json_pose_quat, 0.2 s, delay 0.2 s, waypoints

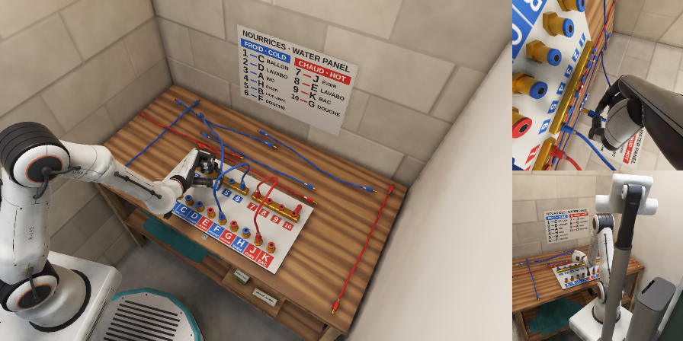R 611 -306 132, 48 -76 -43, 83 55 -5, 0, tips 24 51 155, 26 79 157, 9 63 89, -14 61 80, -31 59 72. Base. Camera -61 -603 1124, 58 14 -80, 24 -97 0
{"arm": {"position": [0.611, -0.306, 0.132], "rotation": [0.461, 0.388, 0.751, -0.271], "gripper": 0.000, "thumb": [0.024, 0.051, 0.155], "index": [0.026, 0.079, 0.157], "middle": [0.009, 0.063, 0.089], "ring": [-0.014, 0.061, 0.080], "little": [-0.031, 0.059, 0.072]}, "base": [0.000, 0.000, 0.000]}

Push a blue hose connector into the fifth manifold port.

{"arm": {"position": [0.638, -0.332, 0.119], "rotation": [0.438, 0.481, 0.707, -0.278], "thumb": [0.028, 0.074, 0.142], "index": [0.031, 0.058, 0.144], "ring": [-0.014, 0.062, 0.079], "little": [-0.030, 0.059, 0.073]}, "base": [0.000, 0.001, 0.000]}
